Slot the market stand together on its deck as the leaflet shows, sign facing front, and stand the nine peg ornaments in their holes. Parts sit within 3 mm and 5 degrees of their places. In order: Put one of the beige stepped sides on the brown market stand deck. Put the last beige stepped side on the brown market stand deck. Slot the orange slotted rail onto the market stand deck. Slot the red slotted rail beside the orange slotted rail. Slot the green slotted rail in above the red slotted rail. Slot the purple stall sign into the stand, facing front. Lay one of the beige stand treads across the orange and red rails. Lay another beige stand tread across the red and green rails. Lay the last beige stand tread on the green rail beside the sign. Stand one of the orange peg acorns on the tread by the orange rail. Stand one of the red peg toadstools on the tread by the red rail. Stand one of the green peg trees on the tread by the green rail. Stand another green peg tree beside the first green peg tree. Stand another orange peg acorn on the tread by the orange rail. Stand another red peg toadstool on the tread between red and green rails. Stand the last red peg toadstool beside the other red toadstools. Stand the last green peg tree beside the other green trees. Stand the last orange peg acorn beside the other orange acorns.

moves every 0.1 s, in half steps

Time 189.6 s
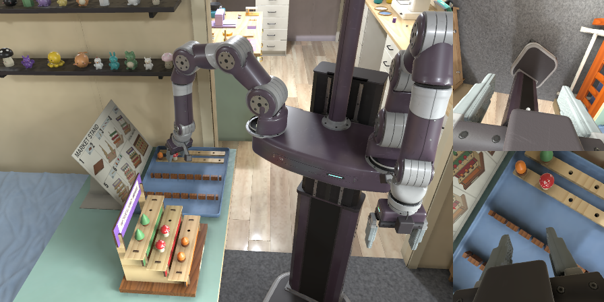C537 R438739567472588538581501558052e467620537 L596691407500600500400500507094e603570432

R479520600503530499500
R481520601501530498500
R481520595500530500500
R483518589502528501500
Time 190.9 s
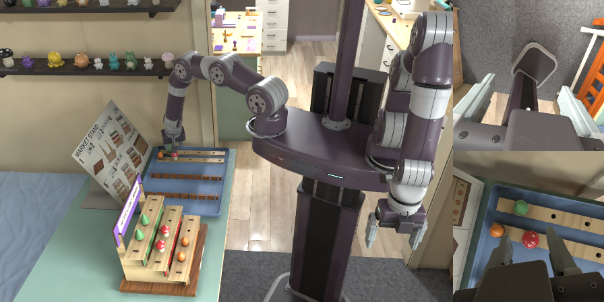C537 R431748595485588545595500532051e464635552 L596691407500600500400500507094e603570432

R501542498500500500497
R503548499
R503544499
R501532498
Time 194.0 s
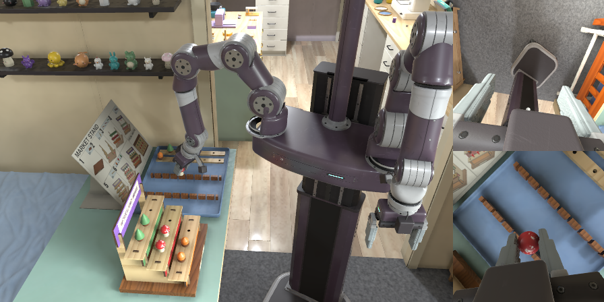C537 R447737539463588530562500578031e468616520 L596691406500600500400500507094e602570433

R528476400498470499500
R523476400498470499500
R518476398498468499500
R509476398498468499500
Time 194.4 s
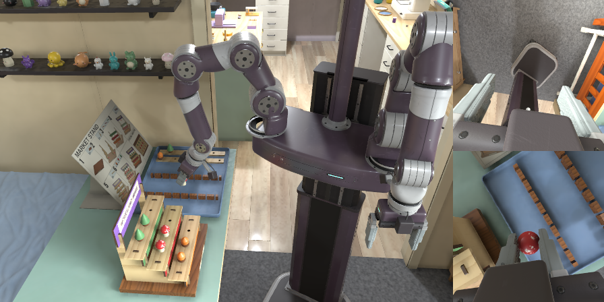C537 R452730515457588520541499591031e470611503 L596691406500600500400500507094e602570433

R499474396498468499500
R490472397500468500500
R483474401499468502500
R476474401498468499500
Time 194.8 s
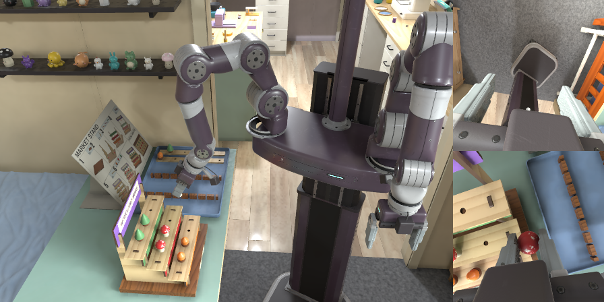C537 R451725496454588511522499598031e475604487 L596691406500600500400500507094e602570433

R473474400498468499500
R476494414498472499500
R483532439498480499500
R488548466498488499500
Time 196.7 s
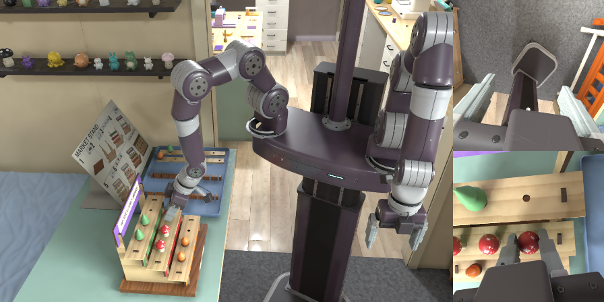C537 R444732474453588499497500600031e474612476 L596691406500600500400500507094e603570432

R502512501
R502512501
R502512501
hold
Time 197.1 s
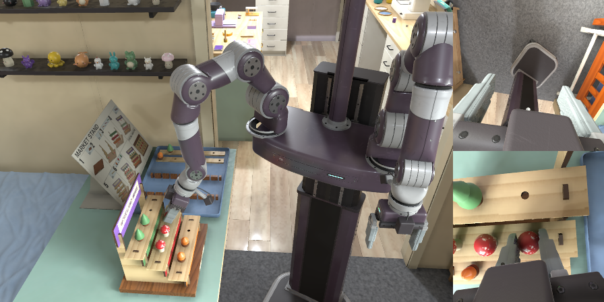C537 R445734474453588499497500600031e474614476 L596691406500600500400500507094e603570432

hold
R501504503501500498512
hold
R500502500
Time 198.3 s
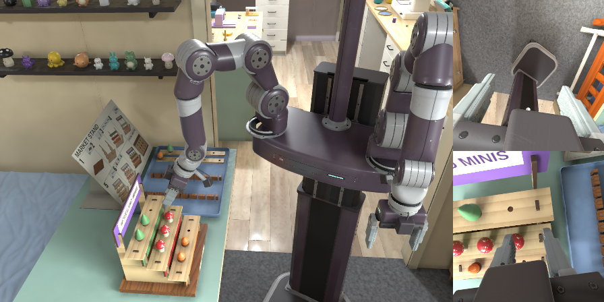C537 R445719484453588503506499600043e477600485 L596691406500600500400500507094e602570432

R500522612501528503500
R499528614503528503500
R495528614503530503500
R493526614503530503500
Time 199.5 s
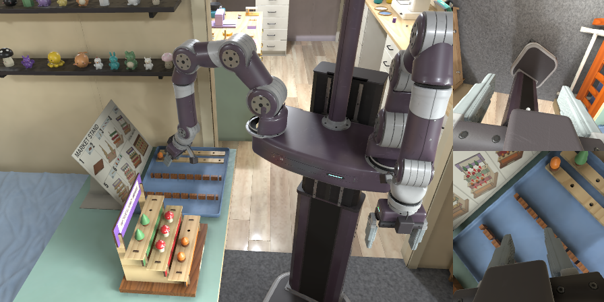C537 R435735555460585533562499578046e468617532 L596691406500600500400500507094e603570432

R479522607502526501500
R478524609502528501500
R479524607503528503500
R481522607503528503500
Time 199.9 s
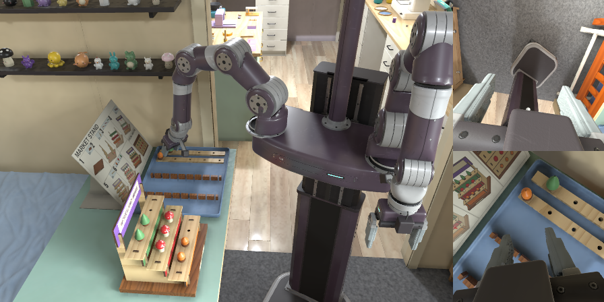C537 R430740579466585541576499565049e468625544 L596691407500600500400500507094e603570432

R481522607503526503500
R479522607503526503500
R481522601503526503503
R483520587501522503500
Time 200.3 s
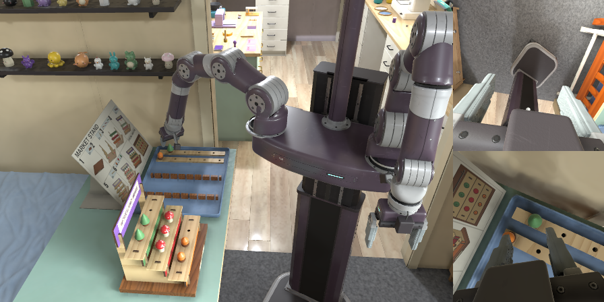C537 R425745601473583548587500548052e467636554 L596691407500600500400500507094e603570432

R490522556501514503500
R495522526502508501500
R499514508
hold
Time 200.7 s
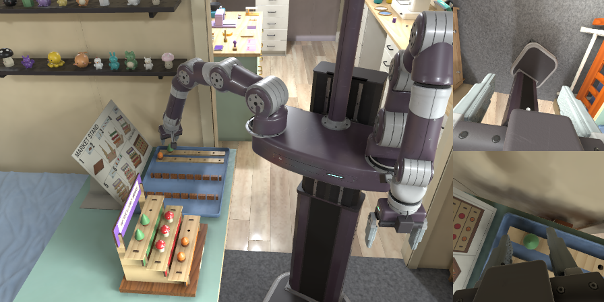C537 R424749609477583550591500542052e466642557 L596691407500600500400500507094e603570432

hold
hold
hold
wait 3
R501500496
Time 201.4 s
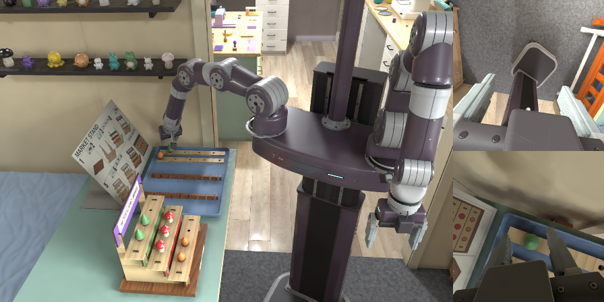C537 R424749609477583550591500542052e466642557 L596691407500600500400500507094e603570432

hold
hold
hold
R503518499500500500492
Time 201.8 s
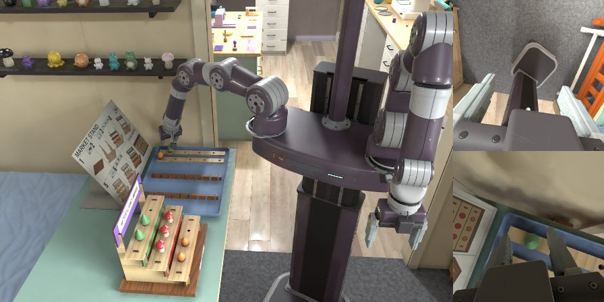C537 R424749609477583550591500542052e466642557 L596691407500600500400500507094e603570432

R503538499500500500489
R503548499
R501548498
R501538498
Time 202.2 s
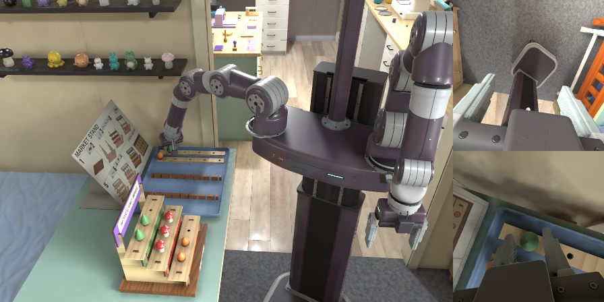C537 R424760609477583550591500542041e466652556 L596691407500600500400500507094e603570432

R500524500
R503512499
R501504498
hold
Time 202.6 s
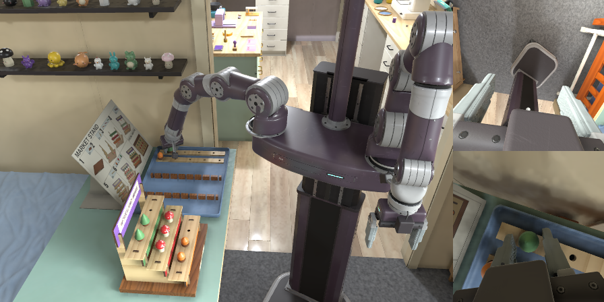C537 R424762609477583550591500542041e467655556 L596691407500600500400500507094e603570432

hold
R503500499500500500460
hold
hold
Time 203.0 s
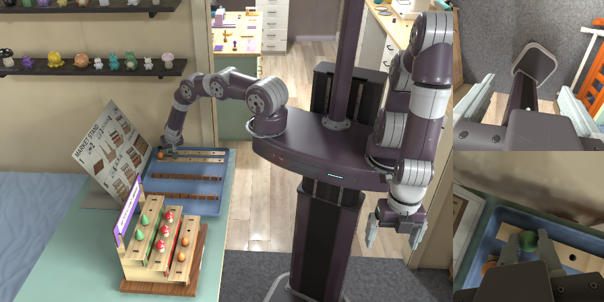C537 R424762609477583550591500542028e467655556 L596691407500600500400500507094e603570432

hold
R501496498
R501478496
R504456489502496501500
R510450457500490500500
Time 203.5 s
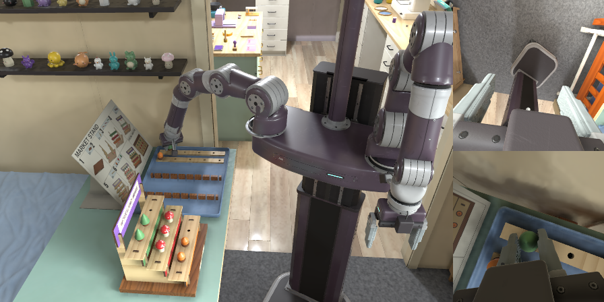C537 R424757608476583550590500543028e466650556 L596691407500600500400500507094e603570432

R517454424500484500500
R520462403500478500500
R522466398498476499500
R521470400498478499500
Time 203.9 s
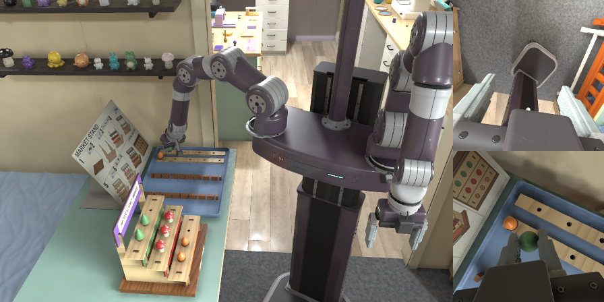C537 R428747590468583546583500556028e467635548 L596691406500600500400500507094e603570432

R519472399498478499500
R519472399498476499500
R519470399500476500500
R519470401500476500500
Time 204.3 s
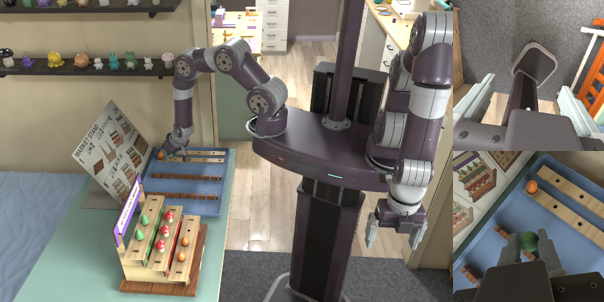C537 R432740568461583540572500569028e468625538 L596691407500600500400500507094e602570432

R521470400498476499500
R522470398498476499500
R519472399500478500500
R520470397500476500500
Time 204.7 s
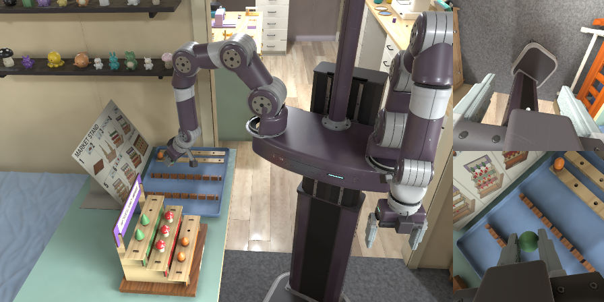C537 R436733547455583533559500581028e468616525 L596691406500600500400500507094e602570433

R521470400498476499500
R517470400498476499500
R514470397500476500500
R508468395500476500500
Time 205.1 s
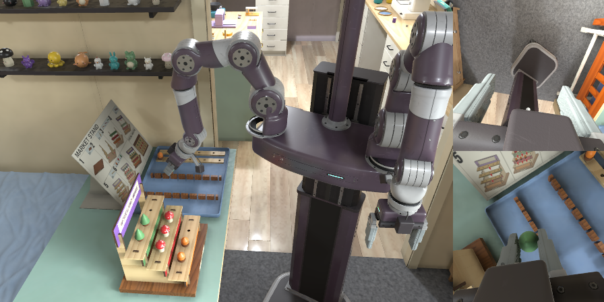C537 R439727528451583526546499589028e470609510 L596691406500600500400500507094e602570433

R501468397497474501500
R493468396497474501500
R486468398498476499500
R481468401498476499500
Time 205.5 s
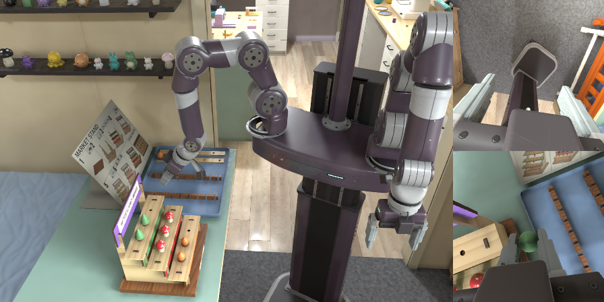C537 R438718503446583516528500596028e474602495 L596691406500600500400500507094e602570433

R472468402498474499500
R470468401500474500500
R471474406500476500500
R476508427498482499500
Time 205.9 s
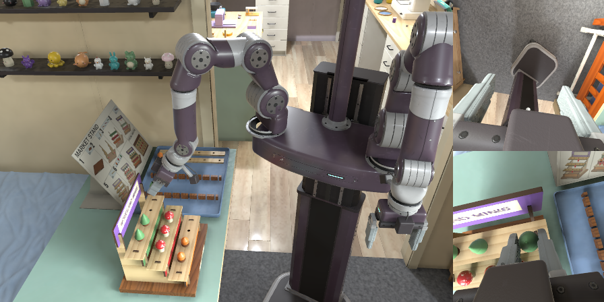C537 R433712484445583507512499599028e478596484 L596691406500600500400500507094e602570433

R485540451498488499500
R492544474
R497534490
R500518500
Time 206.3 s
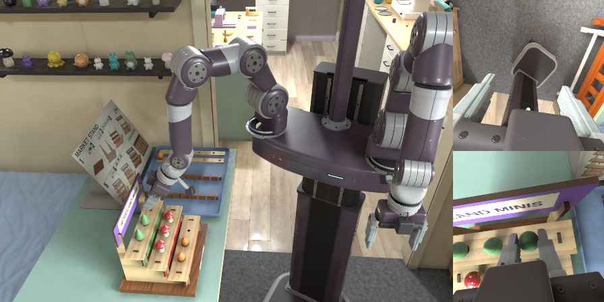C537 R429720475445583503505500600028e474604480 L596691406500600500400500507094e603570433

hold
hold
hold
R502502501
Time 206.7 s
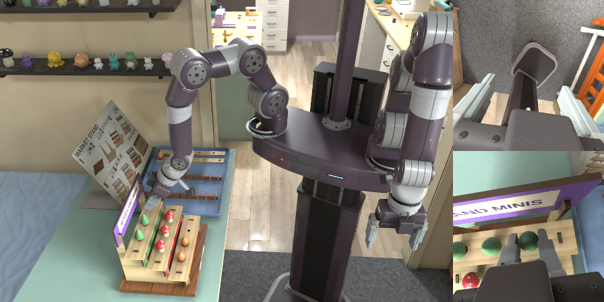C537 R430720475445583503505500600028e474604480 L596691406500600500400500507094e603570432

hold
hold
R503502503
hold
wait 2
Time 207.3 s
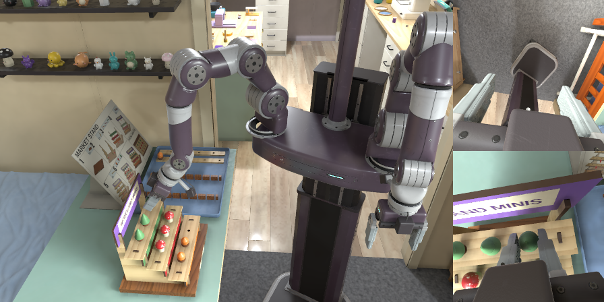C537 R430720475445583503505500600028e474605480 L596691406500600500400500507094e603570432

R501508503
R501516503
R501516503497498501500
R502512501
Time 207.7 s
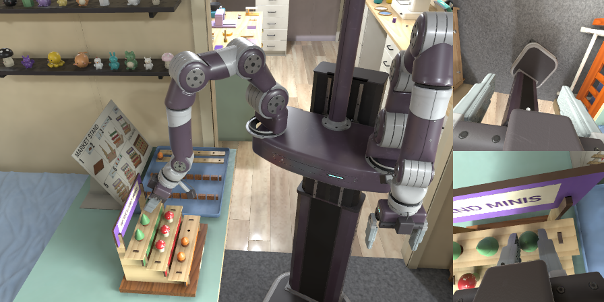C537 R430723475444583502504500600028e473607480 L596691406500600500400500507094e603570432

R502510501500500500500
R502510501
R502508501
hold
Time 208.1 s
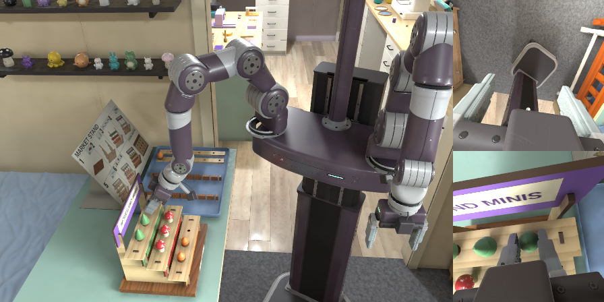C537 R430724475444583502504500600028e473608479 L596691406500600500400500507094e603570432

hold
R501504503500500500513
hold
hold
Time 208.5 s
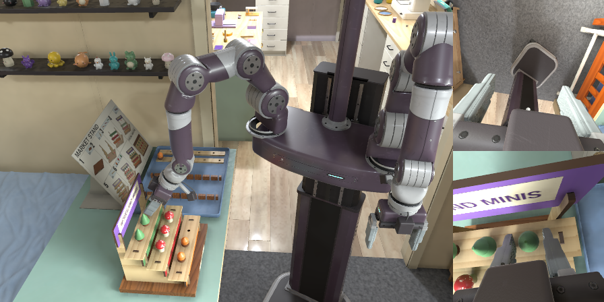C537 R430725475444583502504500600041e473609479 L596691406500600500400500507094e602570432

hold
R502488501
R504464501
R503438503
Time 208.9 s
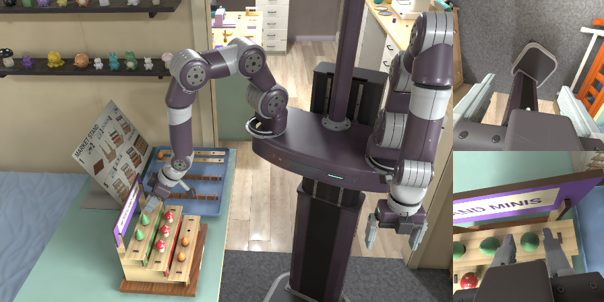C537 R430719475444583502504500600041e474605480 L596691406500600500400500507094e602570433

R504416508500502500500
R504414527500506500500
R504430556500512500500
R506462582500520500500
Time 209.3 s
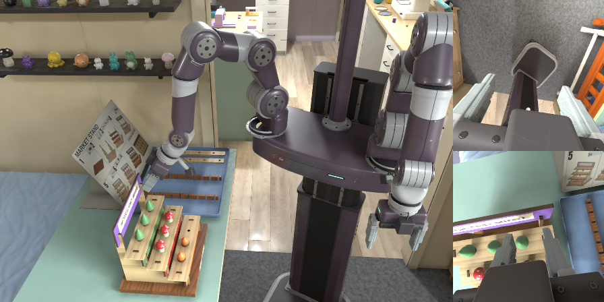C537 R430703483444583505510501599041e482590487 L596691406500600500400500507094e602570432

R507500597501524498500
R505526603501524498500
R503536602502524501500
R501536604502526501500
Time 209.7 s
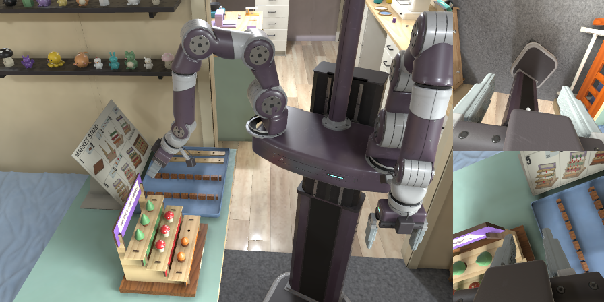C537 R431708505447583514527501596041e479591498 L596691406500600500400500507094e603570432

R497536602502526501500
R493536603502524501500
R491536602500524500500
R487536601500524500503
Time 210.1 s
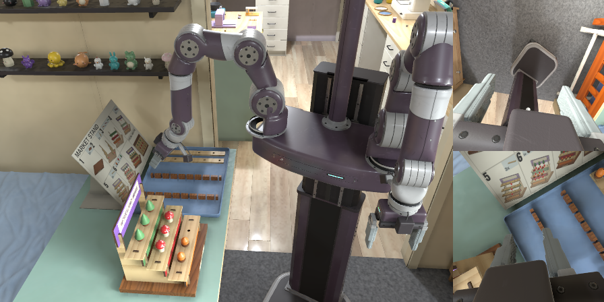C537 R429715527450583523544501590041e473598510 L596691406500600500400500507094e603570432

R483536600502524501500
R481536601502526501500
R481534599502524501500
R483534600502524501500
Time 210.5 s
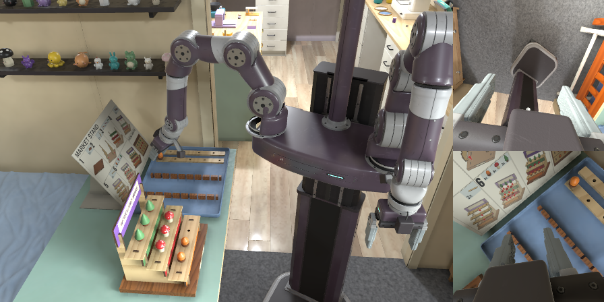C537 R424723548455583532559501581044e469607523 L596691406500600500400500507094e603570432

R483534600502524501500
R483532600502524501500
R483534600502524501500
R484534598502524501503
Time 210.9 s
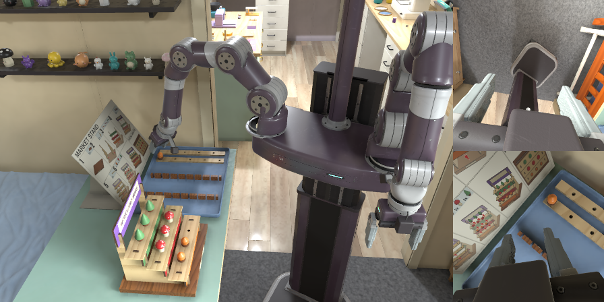C537 R420730570461583540572501569044e466616535 L596691407500600500400500507094e603570432

R482534597500524500500
R482534597500522500500
R484534598502522501500
R487542582502520501500
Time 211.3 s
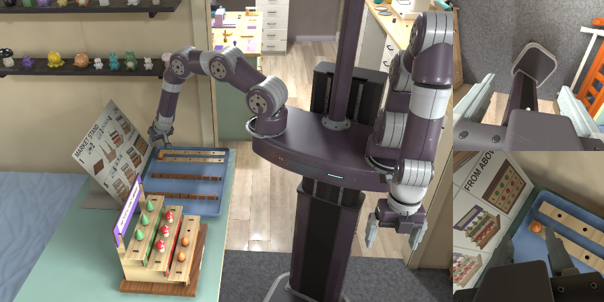C537 R415738591469583545583500556047e463627545 L596691407500600500400500507094e603570432

R492558556502514501500
R494560532502508501500
R498544512
R499526502
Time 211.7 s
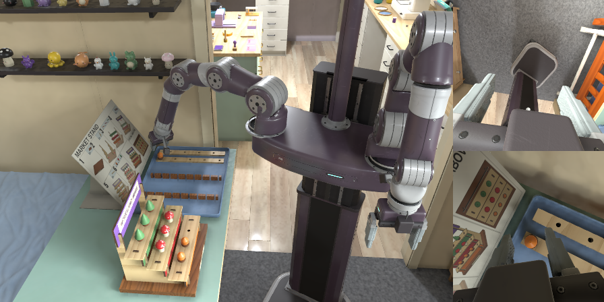C537 R414749596471583547585500552047e461640550 L596691407500600500400500507094e603570432

hold
R503502499
hold
hold
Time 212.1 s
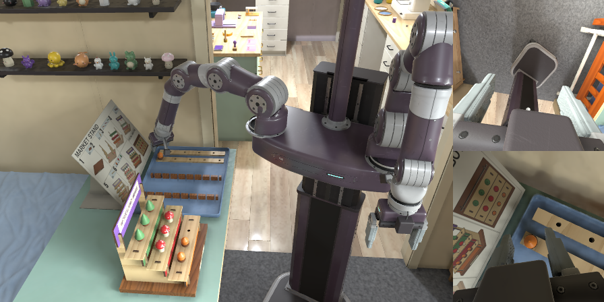C537 R414749596471583547585500552047e461642549 L596691407500600500400500507094e603570432

R500518500500500500493
R501538498500500500491
R501550496
R501548498
